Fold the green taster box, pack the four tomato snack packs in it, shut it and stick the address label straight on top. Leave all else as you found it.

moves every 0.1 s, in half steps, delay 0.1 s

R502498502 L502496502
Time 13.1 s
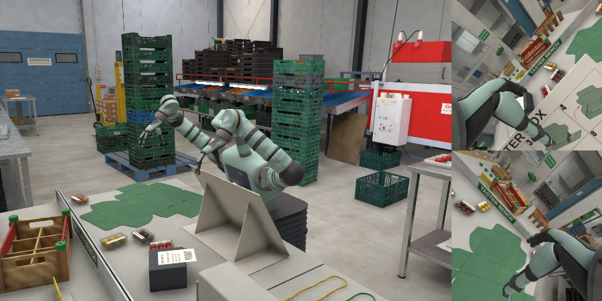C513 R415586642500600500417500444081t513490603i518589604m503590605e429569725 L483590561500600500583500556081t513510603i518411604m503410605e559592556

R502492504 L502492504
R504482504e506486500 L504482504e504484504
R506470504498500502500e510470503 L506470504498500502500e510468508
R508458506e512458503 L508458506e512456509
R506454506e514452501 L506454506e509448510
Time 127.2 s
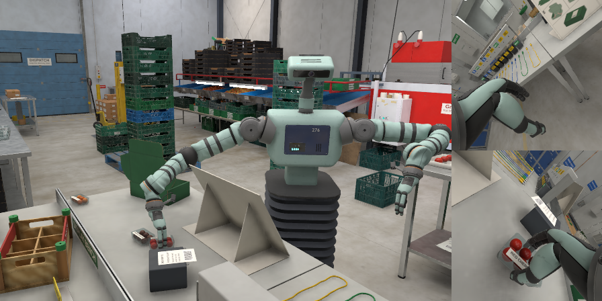C513 R442646537500600500531500405048t513510604i518570606m503571605e455592627 L653619540502600500562499579058t513496605i518425605m504426605e719567610

R507394528500504500500
R508396532500504500500
R510396537500504498500
R512400543500504498500
R513404551500506498500
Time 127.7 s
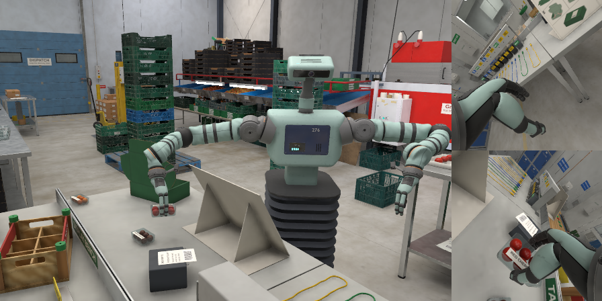C513 R443618546500600500527500404048t513510604i518570606m503571605e450572639 L653619540502600500562499579058t513496605i518425605m504426605e719567610

R515408557500506498500
R517412563502506500500
R516418571502508500500
R516424577500510500500
R516432585500510498500
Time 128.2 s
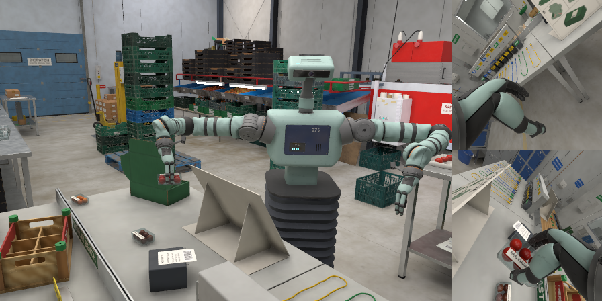C513 R448595564499600499520500402048t513509604i518570606m503571605e452567656 L653619540502600500562499579058t513496605i518425605m504426605e719567610

R515440591502510498500
R513450597502510500500
R513458601502512500500e533526568
R511468603502512498500e539534568
R509480605502512498500e545538566
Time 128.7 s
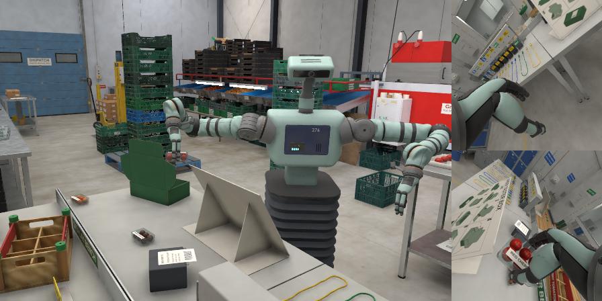C513 R451583590500600499509500400048t513509604i518570606m503570605e461573676 L653619540502600500562499579058t513496605i518425605m504426605e719567610

R505490606502514500500e551542563
R503500608502516500500e561538565
R501510606502516498500
R497520606502516498500i499494499m501496500
R495528604502516498500
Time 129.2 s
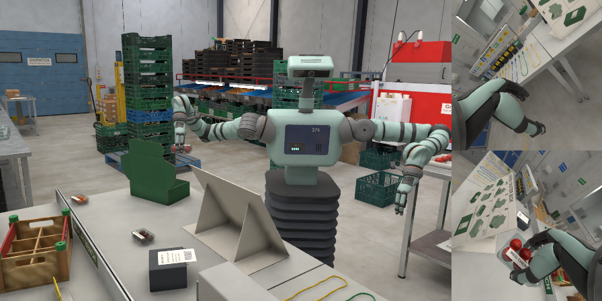C513 R451585619500600500495500400048t513509604i518570606m503571605e478583694 L653619540502600500562499579058t513496605i518425605m504426605e719567610

R491536600502516500500e578538542
R487542595502518500500e575548528
R483550591500520498500
R480556587500520500500
R478562585502520500500
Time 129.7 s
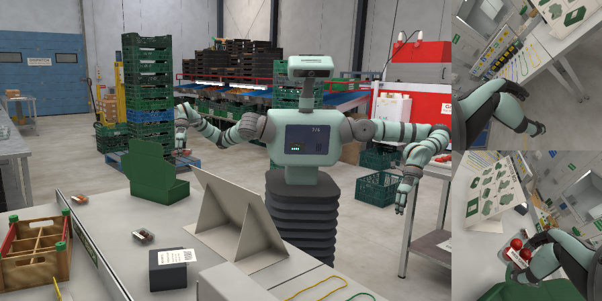C513 R447598645500600499478499403048t513510604i517570605m504571605e498596701 L653619540502600500562499579058t513496605i518425605m504426605e719567610

R476566579502520500500e545550488
R472570571502522500500e533556478
R467576564502522500500e523556471
R463580558502522500500
R462584548502524500500
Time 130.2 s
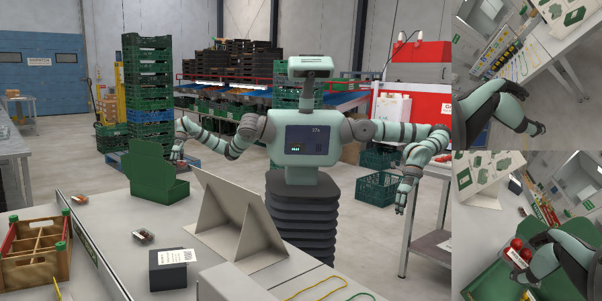C513 R438619664500600499459499409049t513510604i517570605m504571605e507610695 L653619541501600500562499579058t513496605i518425605m504426605e719567610

R458588540502526500500
R467568526502520500500
R484530509
R496506502
hold
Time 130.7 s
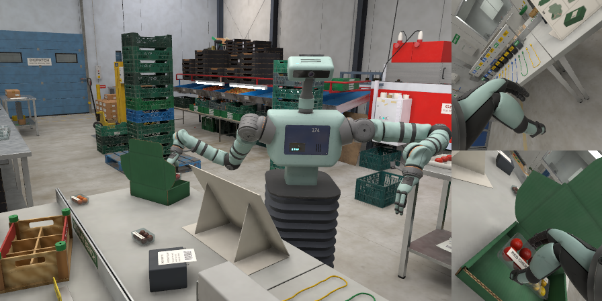C513 R431633670500600500447500415048t513510604i517570605m504571605e507618688 L653619540502600500562499579058t513496605i518425605m504426605e719567610

hold
R500534498500502500500
R498570498
R498580498e508540452
R498576498e504536452
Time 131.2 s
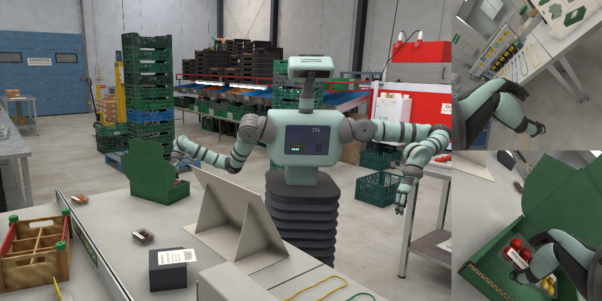C513 R431645670500600500446500416048t513510604i517570605m504571605e508624681 L653619541502600499562499579058t513496605i518425605m504426605e719567610

R498562500e504524464
R500542500e503516476
R502520498
hold
R500500500
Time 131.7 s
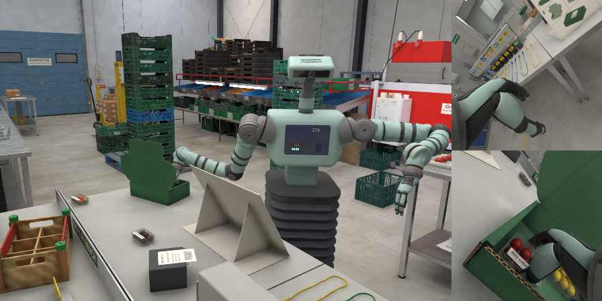C513 R431655670500600500446500416048t513510604i517570605m504571605e509628675 L653619540501600500562499579058t513496605i518425605m504426605e719567610

hold
Rt500508499i500495500m499497499
Rt500503500i500498500m500499500
Rt500499500i500501500m500501500
Rt500499500i500501500m501501500
Rt500498500i500502500m500502500
Rt500498500i500502500m500502500
Rt500495500i500504500m500505500
Rm500504500
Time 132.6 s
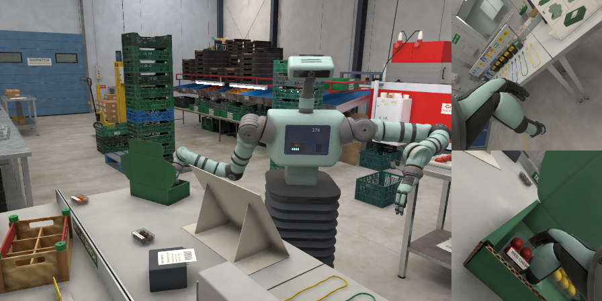C513 R431656670500600500446500416054t513507604i518573605m504574605e509628675 L653619540502600500562499579058t513496605i518425605m504426605e719567610

Rt500497500i500502500m500501500
hold
R500492498
R500464498
R498436500
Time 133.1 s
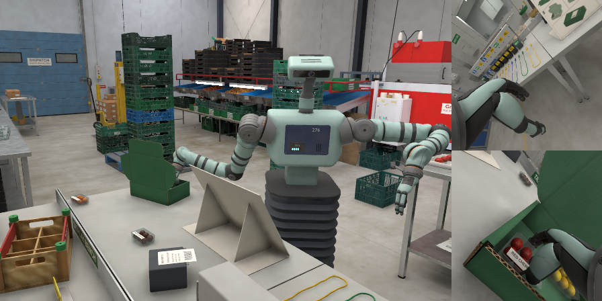C513 R431654670500600500446500416060t513503604i518576605m504575605e509627677 L653619540502600500562499579058t513496605i518425605m504426605e719567610

R500430502
R500434500e492474530
R500436500e491474528
R500442500e490474530
R498464498
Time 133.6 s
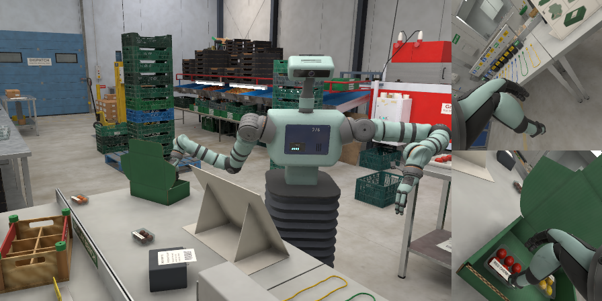C513 R431636670500600500446500416060t513503604i518576605m504575605e507619686 L653619541502600499562499579058t513496605i518425605m504426605e719567610

hold
R500496500
hold
R506496502t500498500i500502500m500502500
R537480518500494500500t500492500i500507500m500508500
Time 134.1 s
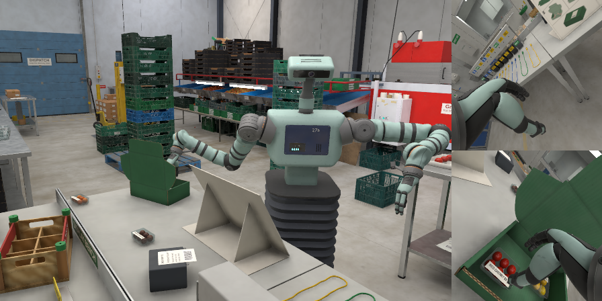C513 R431633670500600500446500416060t513503604i518576605m504575605e507619687 L653619540502600500562499579058t513496605i518425605m504426605e719567610

R570464532500488502500t500487499i500509500m500513500
R588470510500486502500t500484496i500516496m500517497e573488526
R591486477500484502500t500483494i500517493m500518494e574502506
R577502442502482502500t501483491i500519490m500516492e559516487
R556514415500480500500t500487492m500512492e539526474
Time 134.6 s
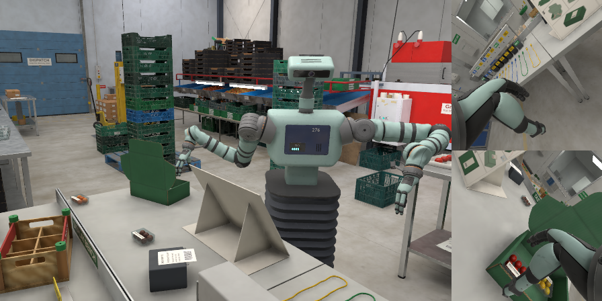C513 R451628670497600501456499410081t513484601i518594601m504596602e525618692 L654619541502600499562500579058t513496605i518425605m504426605e719567610

R539520400500480500500m500507495e520532467
R527520395500480502500e504534462
R519518393498478502500e492534460
R515516393498476502500e480532455
R509514392500476502500e468532452
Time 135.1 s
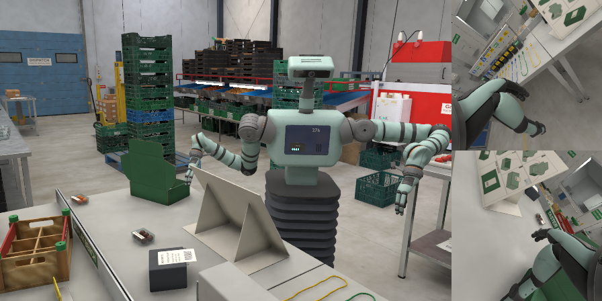C513 R461634643495600500475499403081t513474594i518605595m504605596e525627681 L653619540502600500562499579058t513496605i518425605m504426605e719567610

R502512390498476502500e458530450
R494510392498474504500e451528447
R487508393498474504500e443524443
R481504393498474504500e437520437
R475502395498472504500e433514431
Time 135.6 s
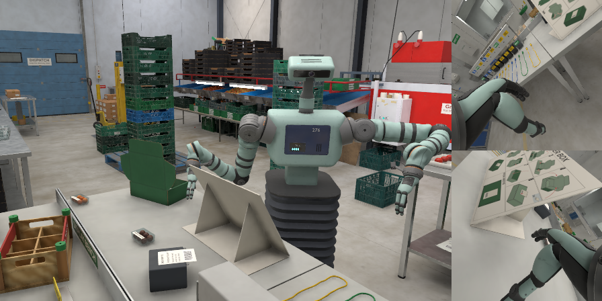C513 R460637612492600498499498400081t513474594i518605595m504605596e510634665 L653619540502600500562499579058t513496605i518425605m504426605e719567610

R467502398498470504500e432506426
R459500402498470506500e432500422
R451500405496468506500e432494418
R443500409496468504500e432486416
R432500416496468504500e432476414
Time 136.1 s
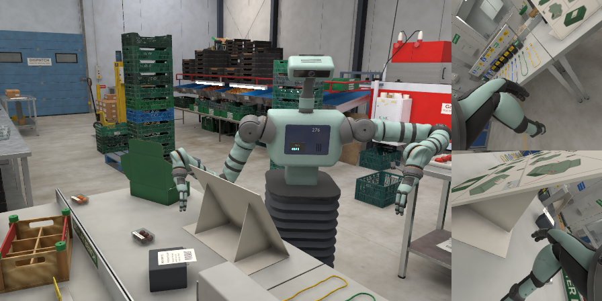C513 R450638584490599494529497404081t513474594i518605595m504605596e491633643 L653619540502600500562499579058t513496605i518425605m504426605e719567610

R426502424496466506500e436466415
R419504432494464506500e438456415
R413504439494464506500e436444413
R409506445496464506500e436428413
R414506454496468506500e440416419
